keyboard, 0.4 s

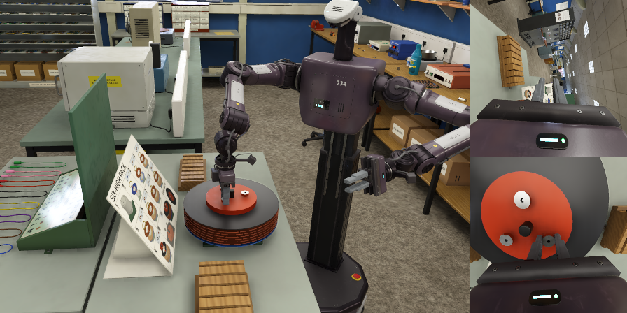R -21 707 1131, 0 100 0, 18 0 -98, 24. L 327 538 942, -85 7 -52, -19 -96 19, 16. Base. Camera 1680, 1 44 90, 100 -2 0

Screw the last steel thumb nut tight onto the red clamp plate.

R> e46 x24
